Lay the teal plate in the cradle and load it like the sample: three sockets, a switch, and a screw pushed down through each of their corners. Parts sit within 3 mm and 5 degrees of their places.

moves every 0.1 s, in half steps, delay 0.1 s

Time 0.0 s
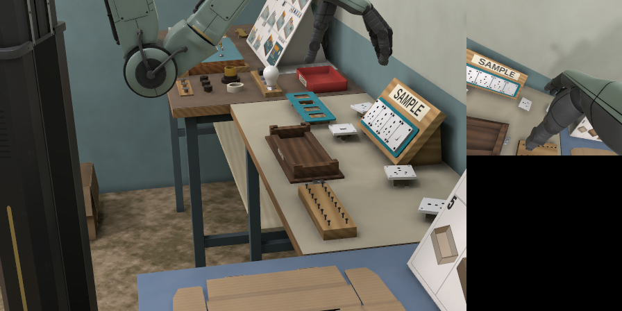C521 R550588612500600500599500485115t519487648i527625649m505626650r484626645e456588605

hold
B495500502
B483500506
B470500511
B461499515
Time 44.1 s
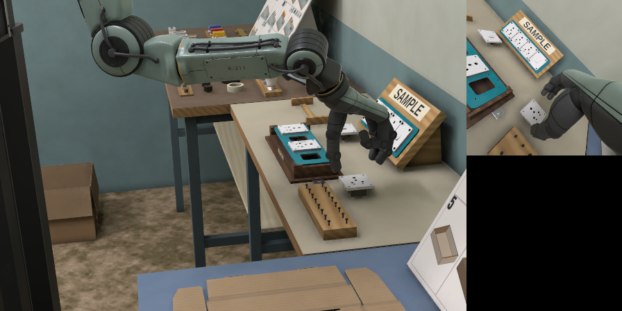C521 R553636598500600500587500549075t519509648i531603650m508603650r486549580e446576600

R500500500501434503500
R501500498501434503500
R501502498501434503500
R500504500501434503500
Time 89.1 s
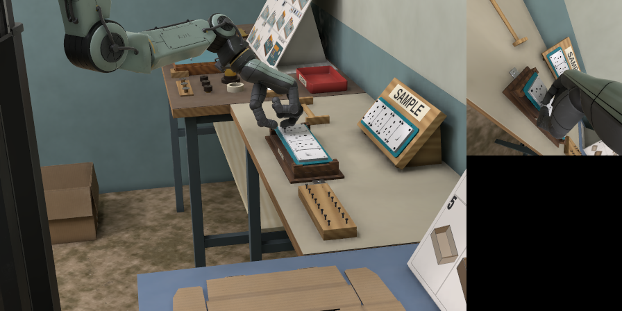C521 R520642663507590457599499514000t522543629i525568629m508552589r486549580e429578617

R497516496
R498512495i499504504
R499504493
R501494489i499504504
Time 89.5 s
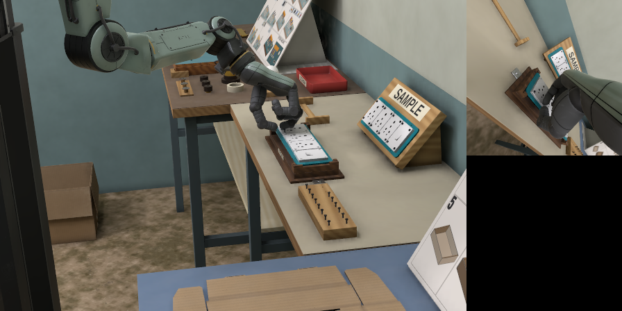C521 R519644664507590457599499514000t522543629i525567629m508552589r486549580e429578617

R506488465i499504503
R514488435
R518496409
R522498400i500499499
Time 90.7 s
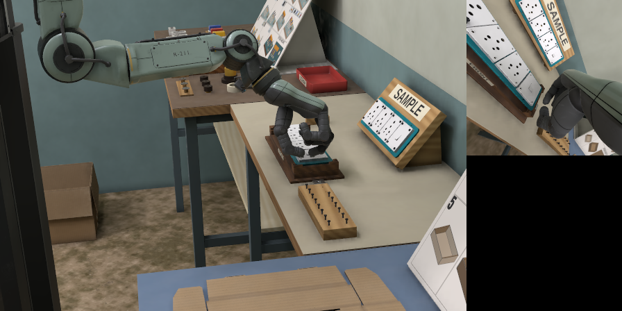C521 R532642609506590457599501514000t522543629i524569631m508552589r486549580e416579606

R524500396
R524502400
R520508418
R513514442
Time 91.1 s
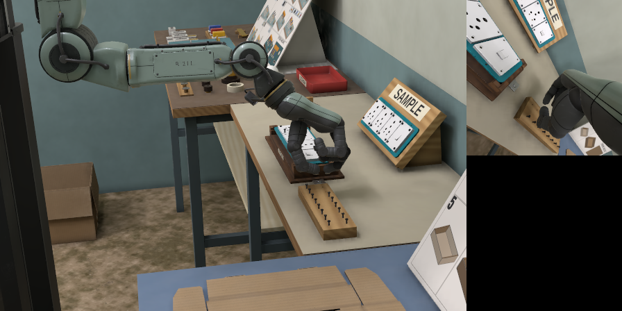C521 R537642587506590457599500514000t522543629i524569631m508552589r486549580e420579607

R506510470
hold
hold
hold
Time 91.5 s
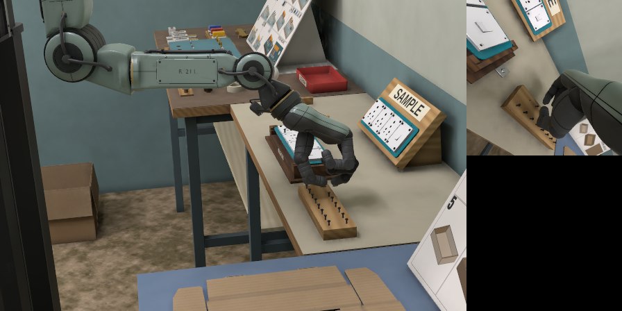C521 R538644581506590457599500514000t522543629i524569631m508552589r486549580e421579607

R496492531
R489484564
R485486586
R483492599
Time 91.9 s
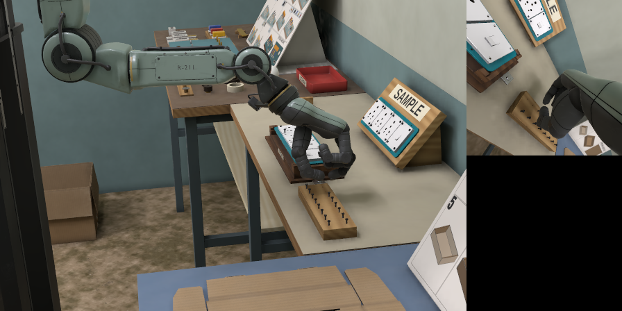C521 R536642590506590456599500514000t522543629i524569631m508552589r486549580e418579606

R481494602
R481496602
R481496602
R481496602
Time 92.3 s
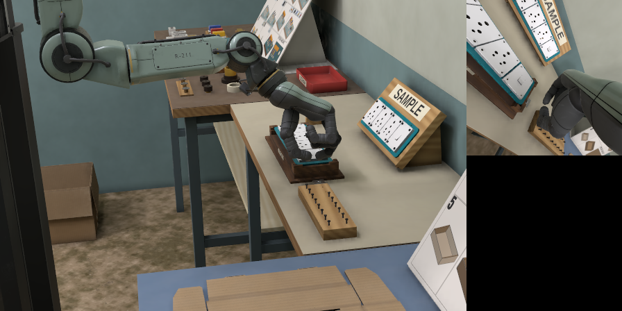C521 R533641610506590456599500514000t522543629i524569631m508552589r486549580e417579606

R480496604
R480496604
R483496603
R481496602
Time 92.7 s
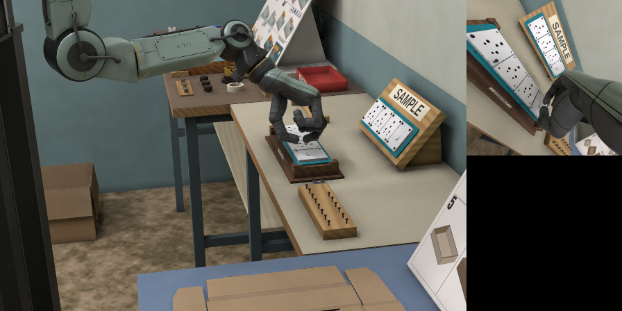C521 R529639633507590456599499514000t522543629i524569631m508552589r486549580e421579607

R481496602
R482498600
R486500582
R491504560
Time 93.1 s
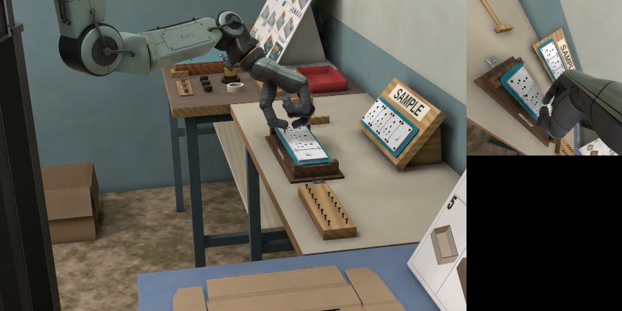C521 R524639657507590456599499514000t522543629i524569631m508552589r486549580e429578616

R493504532
hold
hold
R501500498
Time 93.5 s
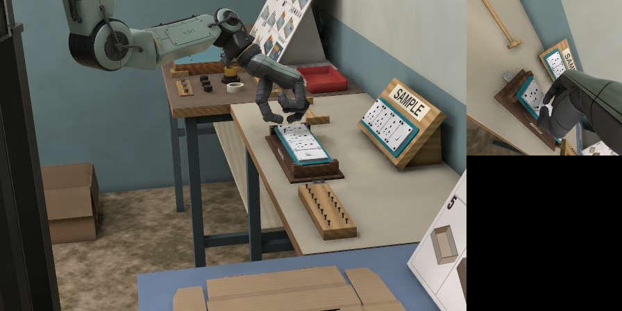C521 R523639663506590456599500514000t522543629i524569631m508552589r486549580e431578618

R500502500
R499510502
R498518504
R499516502
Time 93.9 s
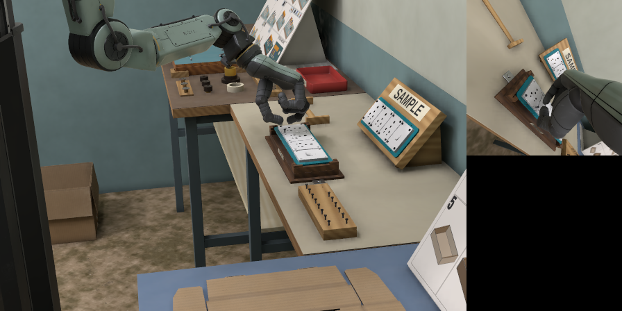C521 R523641663506590457599500514000t522543629i524569631m508552589r486549580e431578618

R500512500
hold
hold
hold
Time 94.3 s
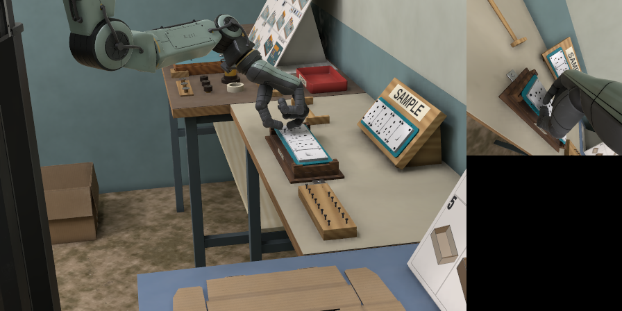C521 R523643663506590457599500514000t522543629i524569631m508552589r486549580e431578618

Rt500504500i500497500
Rt500505500i500495500
Rt500505500
Rt500504500i500496500
Rt500501499i500498499m500500499r500500499
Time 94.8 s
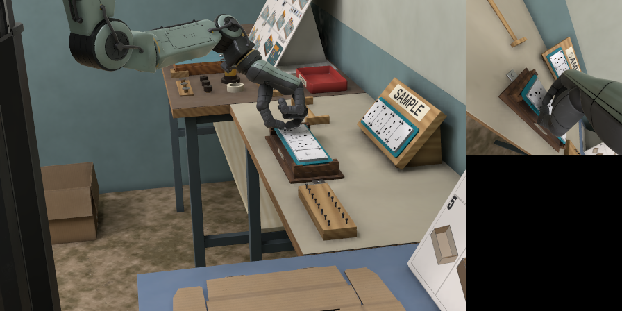C521 R523643663506590457599500514000t522548629i525565631m508552589r486549580e431578618

Rt500501499m500500497r500500497
Ri500498499r500500496
R502500501m500500497
R503500504
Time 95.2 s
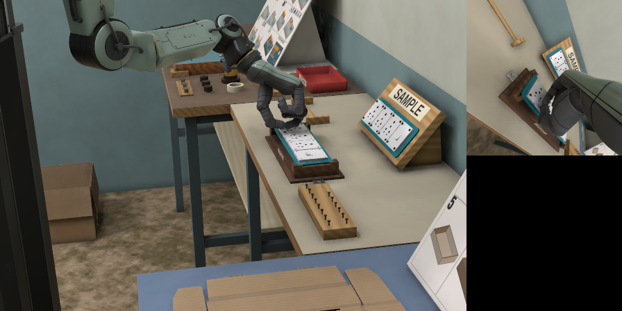C521 R523643663506590457599500514000t522548629i525564631m508552586r486549576e431578618

R500498504r500500499
hold
R499500502
hold
R501500498
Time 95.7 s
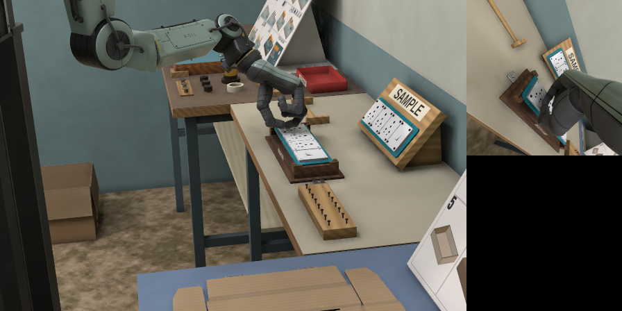C521 R523643664506590457599500514000t522548629i525564631m508552585r486549575e432578619

R502502496
R502504496
R499504497
hold
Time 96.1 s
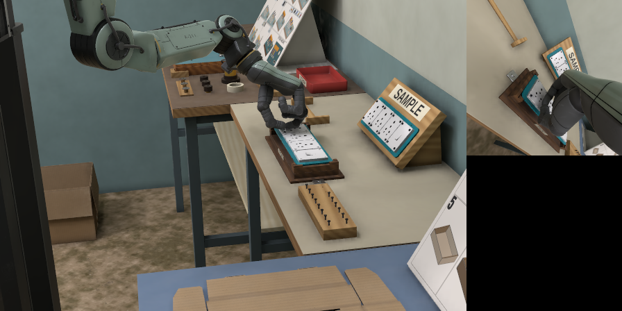C521 R523643664506590457599500514000t522548629i525564631m508552585r486549575e432578619

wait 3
Rt500499500i500501500m500500502r500500502
Rt500496500i499504500m500500503r500500504
Rt500496500i499505500
Rm499500503
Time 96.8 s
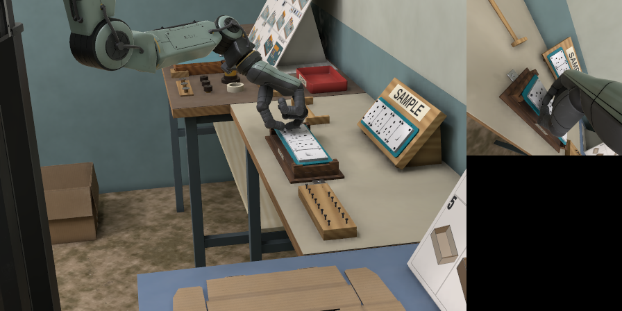C521 R523644664506590457599500514000t522546629i525567631m508552587r486549578e431578618

hold
R500496500
R500488500
R498484499
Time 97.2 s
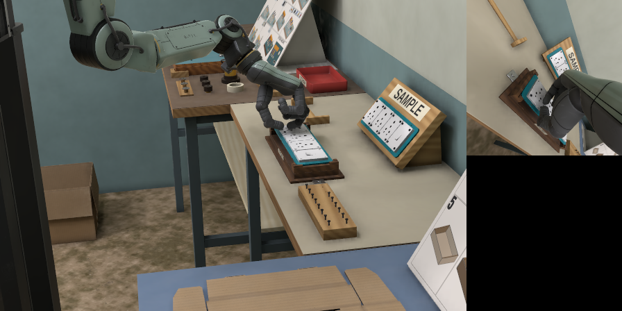C521 R523642664506590457599500514000t522544629i524569631m508552590r486549579e431578618

R492490498
R486496497
R481502497
R486508497
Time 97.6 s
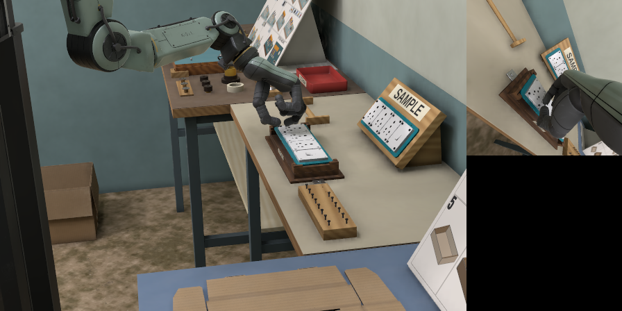C521 R520641663506590457599500514000t522544629i524569631m508552590r486549579e429578617

R495514497
R500516500
R500514500
R500510500
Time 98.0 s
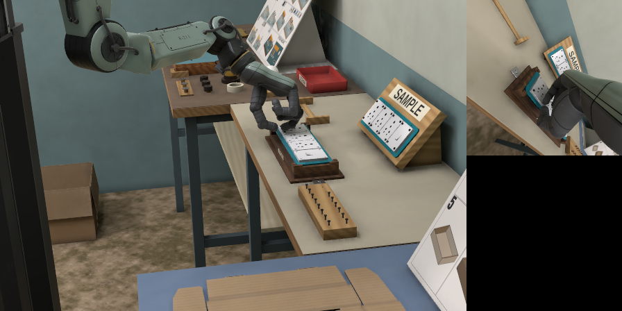C521 R519644663506590457599500514000t522544629i524569631m508552590r486549579e429578616

hold
R498500499
R499492497
R504486482
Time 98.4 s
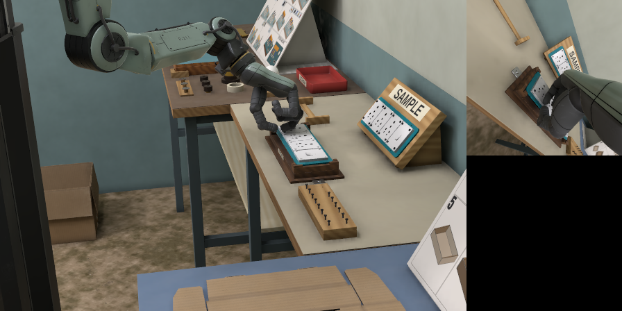C521 R519644663506590457599500514000t522544629i524569631m508552590r486549579e429578616

R510484456
R515488427
R521494408
R523500398
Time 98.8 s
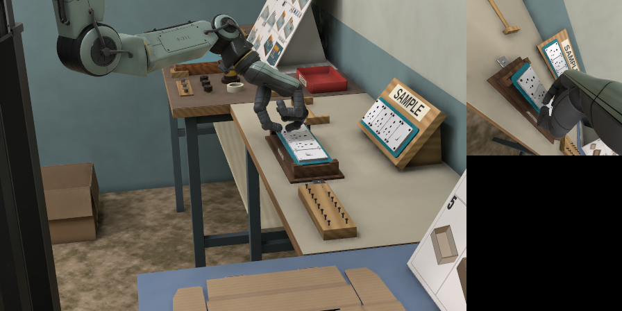C521 R523641649506590457599500514000t522544629i524569631m508552590r486549579e425579610

R524502396
R525502399
R525500399
R524500396
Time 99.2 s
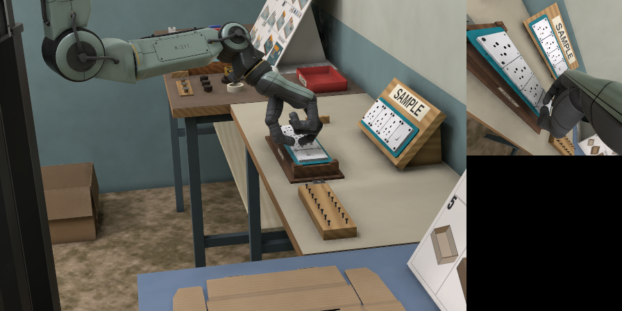C521 R528642626505590457599501514000t522544629i524569631m508552590r486549579e418579606

R524500396
R524502396
R523502398
R523502398
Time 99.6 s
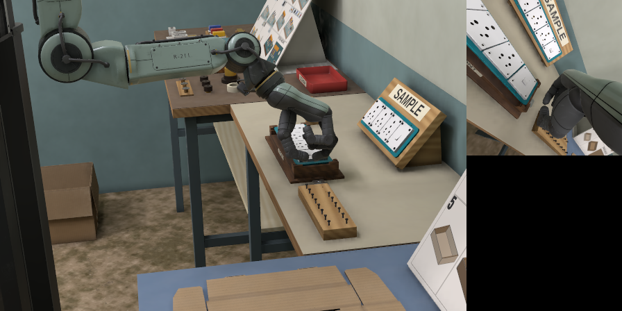C521 R533642606506590457599501514000t522544629i524569631m508552590r486549579e416579606

R524502396
R522504409
R517512428
R510512456
